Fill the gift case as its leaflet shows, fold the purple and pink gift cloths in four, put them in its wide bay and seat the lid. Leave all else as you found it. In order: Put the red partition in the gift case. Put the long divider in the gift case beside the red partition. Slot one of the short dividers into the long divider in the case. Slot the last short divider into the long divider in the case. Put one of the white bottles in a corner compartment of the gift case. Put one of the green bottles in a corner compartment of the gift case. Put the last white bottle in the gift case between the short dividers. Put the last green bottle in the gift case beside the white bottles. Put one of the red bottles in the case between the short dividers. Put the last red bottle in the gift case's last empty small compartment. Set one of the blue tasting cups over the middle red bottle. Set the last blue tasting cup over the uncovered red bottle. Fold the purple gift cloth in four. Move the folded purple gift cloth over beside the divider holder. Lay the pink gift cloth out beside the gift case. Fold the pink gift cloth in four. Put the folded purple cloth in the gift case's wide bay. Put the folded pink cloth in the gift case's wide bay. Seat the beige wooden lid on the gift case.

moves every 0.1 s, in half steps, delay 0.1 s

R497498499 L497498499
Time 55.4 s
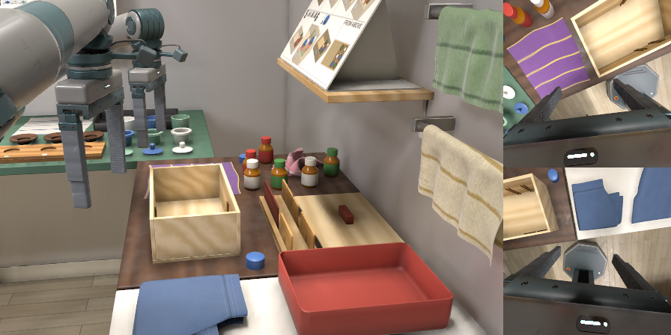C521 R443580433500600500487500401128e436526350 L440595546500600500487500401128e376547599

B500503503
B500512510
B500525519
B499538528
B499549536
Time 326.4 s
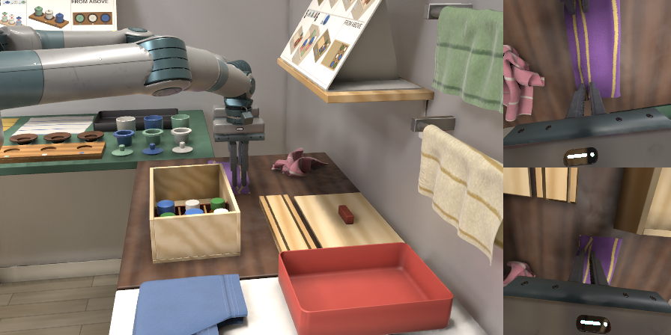C521 R492633565500600500401500486013e457541490 L488633605500600500401499486013e411550639

R499504498 L499504498
R497504499
R497506499 L499504498
R498506497 L499504498
R498506497500500500497
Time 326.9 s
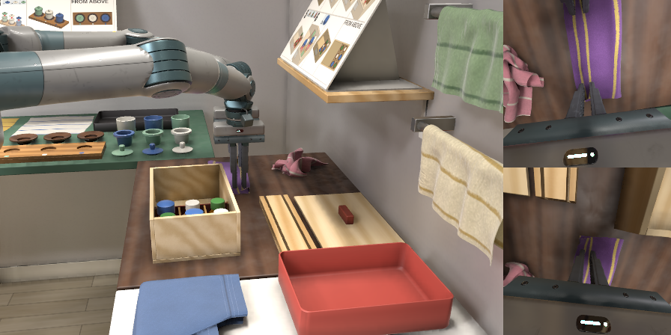C521 R492634565500600500401500486013e457542491 L488634605500600500401500486013e411551639

R498506497500500500496
hold
R498504497500500500509 L499504498500500500504
R501504497 L502504499
R503502498501500502505 L504504500500500500504
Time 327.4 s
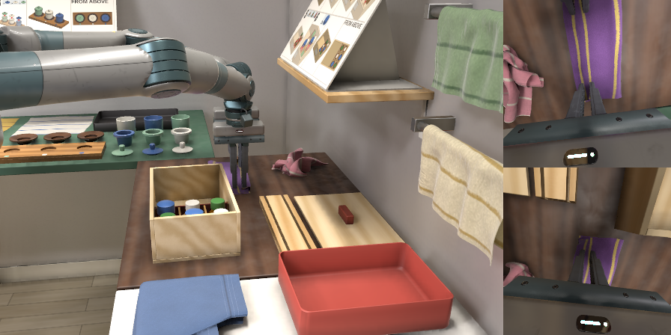C521 R492635565501600500401501486017e457542491 L488635605500600500401500486017e412551638

R506502498 L504502500
R506504498500500500504 L506502498500500500505
R508504497500500500500 L506502498
R506504498500500500505 L507504500500500500505
R508502497 L506502501
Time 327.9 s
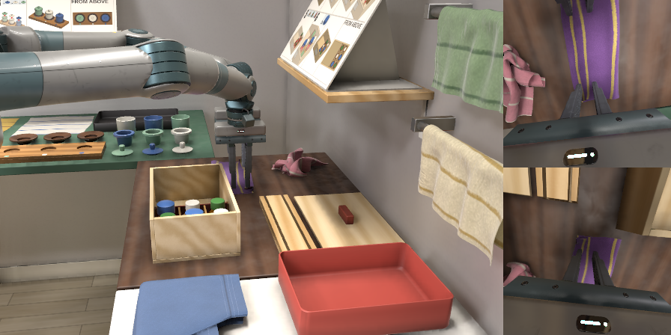C521 R493635565501600500401501486026e457543491 L490635605500600500401500486026e412552638

R508502497498500501505 L506502501500500500505
R508504497 L507504500
R506504498500500500505 L507504500500500500505
R506504498 L506502498
R508504497500500500505 L506502498501500502505
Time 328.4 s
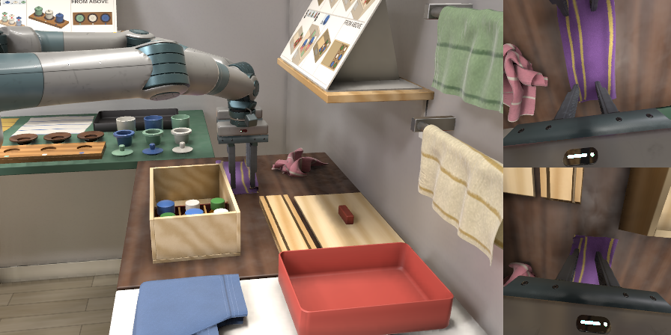C521 R494635565500600499401500486040e456544493 L491635605500600500401500486041e413552637

R509502499 L506502498
R506504498500500500505 L507504500501500502505
R506504498 L507504500
R506504498501500502505 L506502501500500500505
R506504498 L504502500
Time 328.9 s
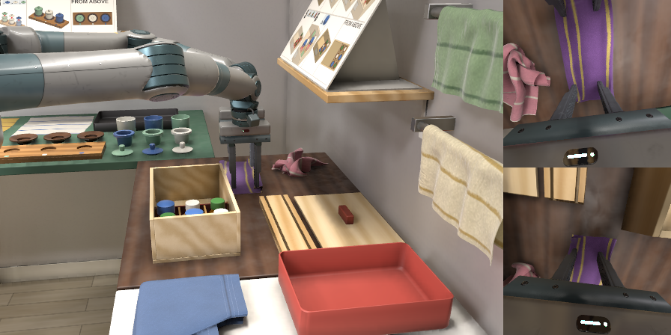C521 R496635565501600500401501486050e456545493 L493635606500600500401500486050e414552636

R506504498501500502505 L506502501500500500505
R506504498500500500500 L507504500
hold
L503502498
hold
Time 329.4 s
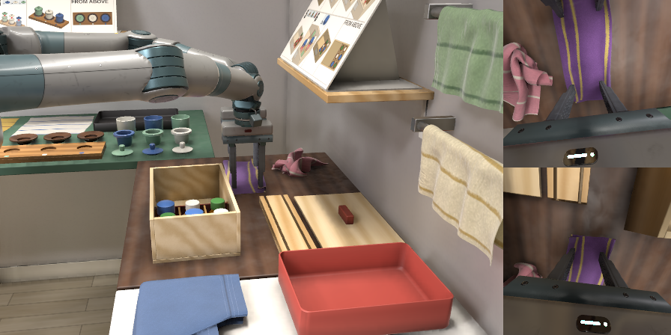C521 R497635566501600500401501486060e455546494 L494635606500600500401500486060e415552635

L499502498
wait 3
R500504496500500500500 L499502498500500500500
R500504496501500497500 L499502498501500497500
hold
R500502496501500497500 L499502498501500497500
hold
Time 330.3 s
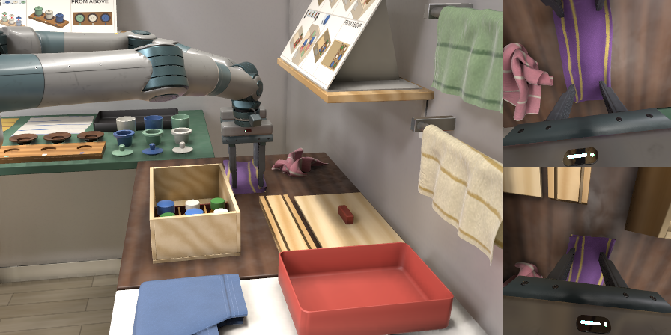C521 R498635566502600500401502486060e455545494 L494635606502600500401502486060e415552635

hold
R501504497
hold
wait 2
R498504497499500498505 L497502499500500500505
R497504495 L496502498
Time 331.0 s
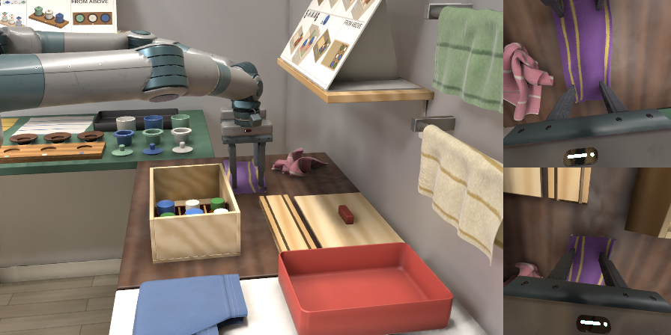C521 R498635566502600500401502486062e455545494 L494635606502600500401502486061e415552635

R492504495499500498505 L492502498500500500505
R490504495 L491502496
R490504495502500499506 L489502497501500497506
R489504497 L489502497
R491504496502500499505 L489502497499500498505
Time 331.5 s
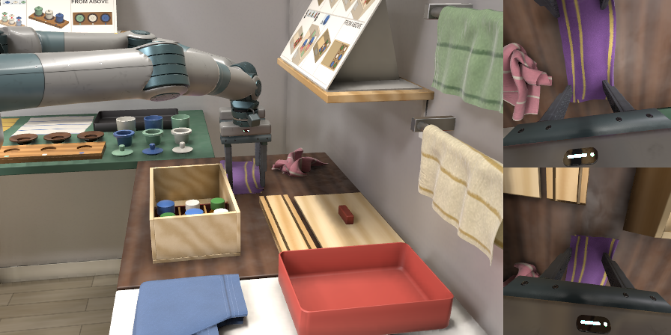C521 R497634565502600500401502486075e456544493 L493635606502600500401502486075e414552636

R489504497 L491504496500500500500
R491504496499500498505 L491504496500500500505
R491504496 L491502496
R491504496499500498505 L489502497502500499505
R491504496 L489502497
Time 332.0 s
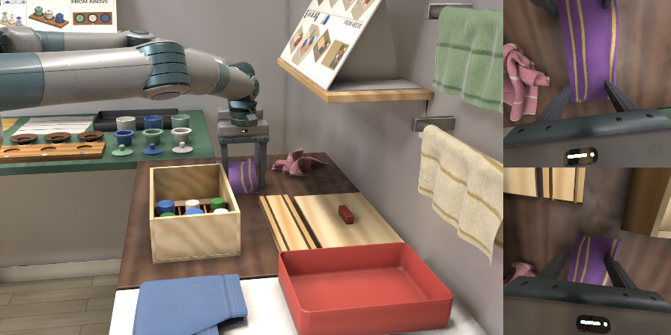C521 R495634565502600500401502486090e456544492 L492635605501600500401501486090e413552637

R490504495501500497505 L489502497499500498505
R490504495 L489504497499500498500
R490504495501500497506 L491504496499500498505
R491504496 L491504496
R491504496500500500505 L491502496502500499506
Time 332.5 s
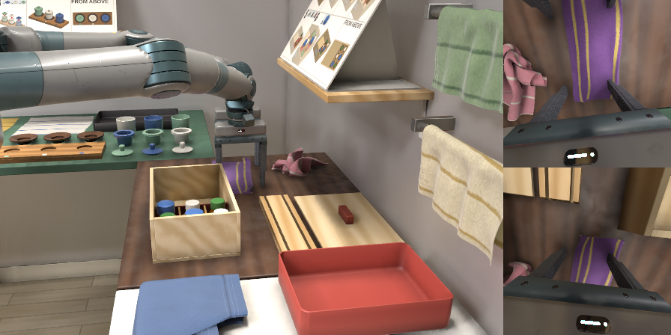C521 R493634565502600500401502486100e457543491 L490635605502600500401502486100e412552638

R491504496 L489504497
R491504496501500497505 L489504497501500497505
R491504496501500497500 L489502497
R492502495
hold
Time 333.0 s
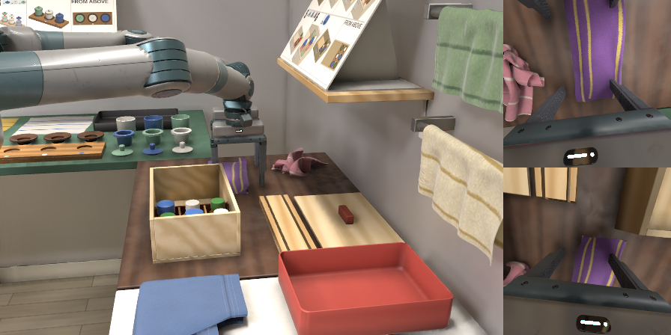C521 R492634565502600500401502486110e457542490 L488634605502600500401502486110e411552639

hold
R499504498
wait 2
R498498497 L496498498500502500500
R496490498500502500497 L496490498500502500497
R493480497500504500500 L493480497501504502500
R491472496500506500485 L489470497501504502483
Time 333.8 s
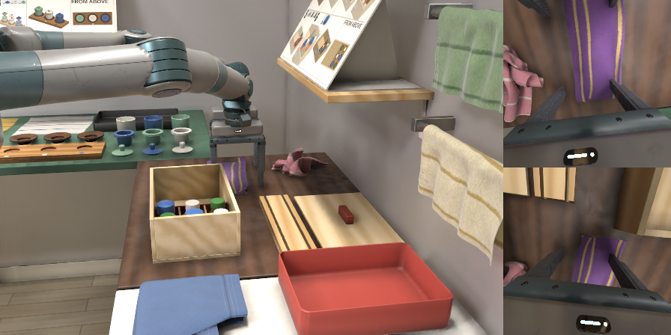C521 R491634565501600500401501486107e457542490 L488634605501600500401501487108e410552639

R479472492 L475470494
R466478488500502500480 L464478492500502500481
R457486484 L454488491500502500500
R450492484501500502480 L450492491500502500480
R447496484 L444496490
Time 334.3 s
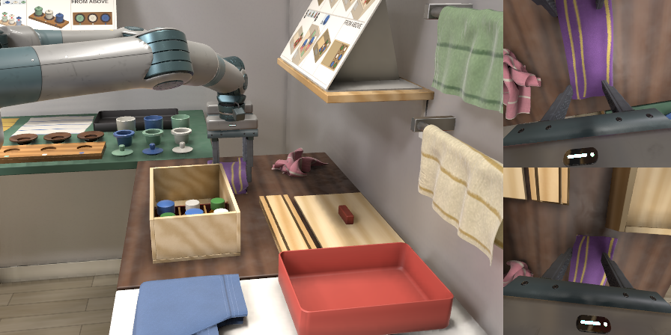C521 R487630564501600500401501489072e458537487 L483630604501600500401501489073e408550642

R447498484500502500485 L444496490500500500485
R450500484 L447498491
R454502487 L452502492
R468508490 L465510494
R480514491 L478516495e498506501
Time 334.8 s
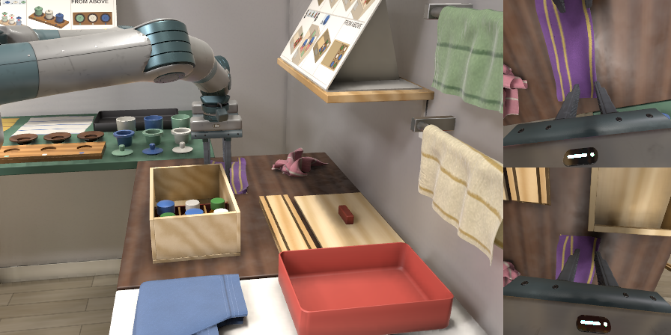C521 R477630561502600500401502489037e460533483 L473630603501600501401501489038e401550648

R491518494 L490516495e502502499
R497516495 L496514498e503502498
Le504506495
R499502498 L499502498
hold
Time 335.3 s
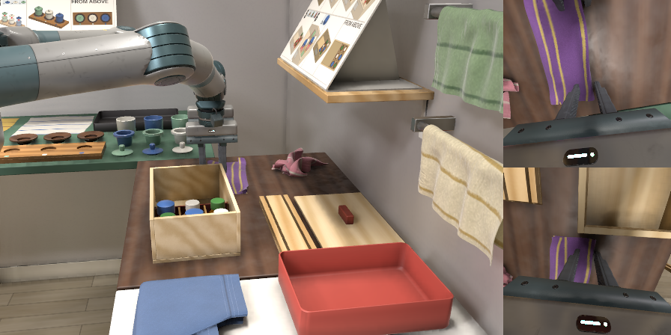C521 R475633560501600500401501489037e460534482 L471633603501600500401501489038e400550648

hold
hold
hold
R496500498 L498500497
R496506498 L498506497
R499510498 L499510498
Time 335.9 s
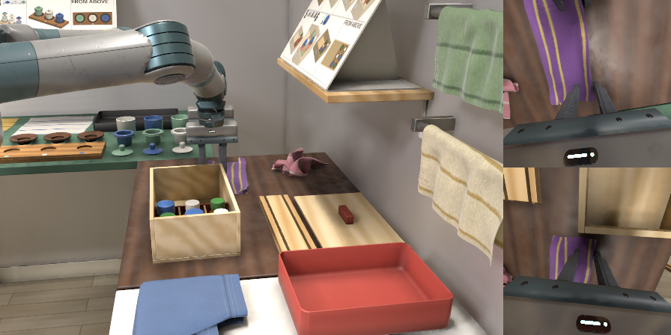C521 R475633560501600500401501489037e460534483 L471633603501600500401501489038e400551648

R499516498 L499514498
R499514498 L499514498
R498514497 L496512498
R499510498 L497510499
R499508498 L497508499
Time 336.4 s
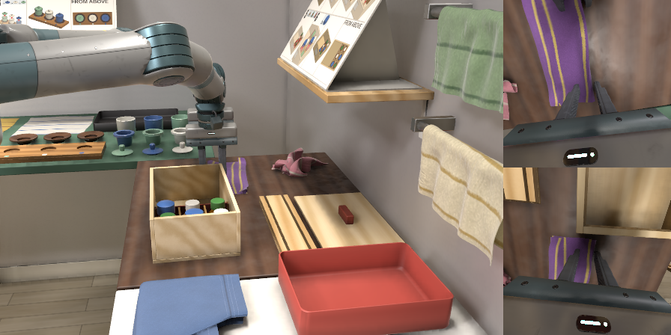C521 R475635561502600500401502489037e460535483 L471635602501600500401501489038e400552648

R499506498 L497506499
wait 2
R498504497
R498504497499498503496 L496504498499500503495
hold
L496504498
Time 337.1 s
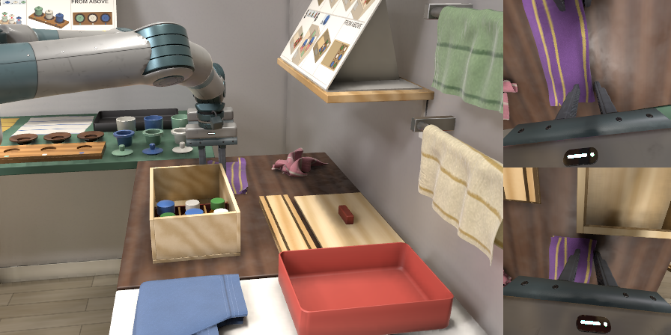C521 R475635561502600500401502489033e460535483 L471635603502600500401502489032e400552648

hold
hold
R498502497
hold
R498504497
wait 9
L496506498
hold
hold
L496504498
hold
hold
hold
hold
hold
L496506498
hold
L496504498
hold
hold
hold
hold
L496506498
hold
L496504498
hold
hold
hold
L496506498
hold
L496504498
hold
hold
hold
hold
L496506498
hold
L496504498
hold
R498506497500500500496 L496504498501500502496
hold
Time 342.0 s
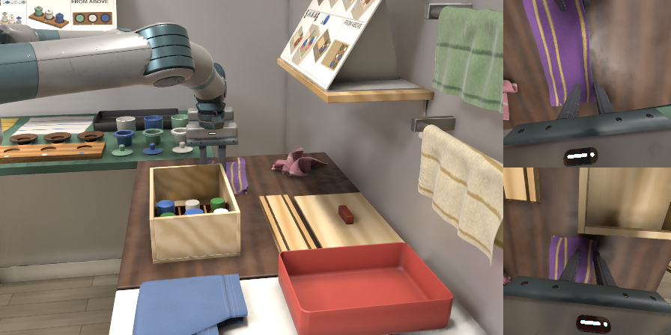C521 R475635560501600500401501489033e460535483 L471635603501600500401501489033e400552648

R496504498 L496506498
hold
R496504498499500503496 L496504498499500503497
hold
hold
